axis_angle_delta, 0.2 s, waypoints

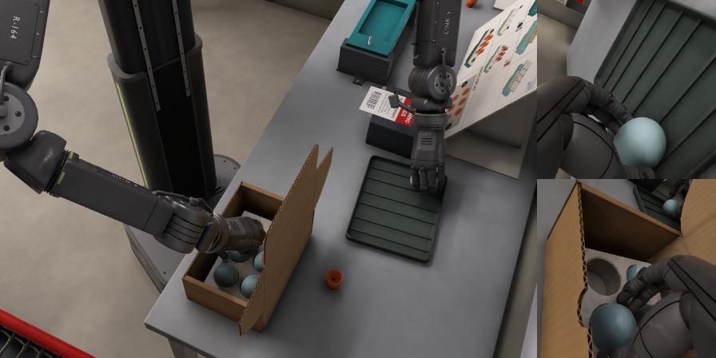R 479 -146 54, 0 0 -100, 14 99 0, 42, tips 13 11 104, 20 65 105, 5 66 106, -8 36 48, -19 35 43. L 556 256 33, 25 18 -95, -58 82 0, 40, tips 12 -13 104, 18 -66 105, 3 -65 105, -10 -63 102, -23 -64 92. Base. Camera 922 -400 989, -47 34 -82, 58 81 0

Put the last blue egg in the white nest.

right position: 0.0 0.0 0.0; rotation: -1.00 -0.02 -0.08 0.1; gripper: 4.8; thumb: 0.0 -0.3 0.0; index: 0.0 0.4 0.0; middle: 0.0 0.5 0.0; ring: 0.0 0.0 0.1; little: 0.0 -0.1 0.2
left position: 0.0 0.0 0.0; gripper: 2.4; thumb: 0.1 -1.1 -0.2; index: 0.0 0.6 -0.1; middle: 0.0 0.2 -0.1; ring: 0.0 0.1 0.0; little: 0.0 0.1 0.0
base: 0.0 0.0 0.0
